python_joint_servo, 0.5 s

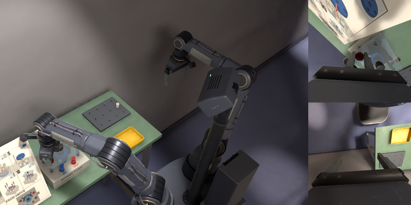R joints -27 6 -15 84 -18 95 11, 396 -243 256, 0 0 -100, 0 100 0, 110. L joints 37 13 18 83 -23 79 -148, 414 441 143, 0 0 -100, 74 -67 0, 25. Torso joints 433. Base. Camera -464 889 1479, 46 -54 -71, -67 -73 12
right.servo_j([-0.470, 0.098, -0.262, 1.467, -0.319, 1.652, 0.195])
right.gripper.move(0.110)
left.servo_j([0.644, 0.219, 0.313, 1.455, -0.401, 1.373, -2.588])
left.gripper.move(0.025)
torso.move(0.433)
base.move(0.000, 0.000, 0.000)

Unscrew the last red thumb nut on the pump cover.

right.servo_j([-0.470, 0.099, -0.263, 1.466, -0.318, 1.651, 0.195])
left.servo_j([0.551, 0.211, 0.195, 1.458, -0.374, 1.362, -1.637])
left.gripper.move(0.000)
base.move(0.000, 0.000, 0.001)
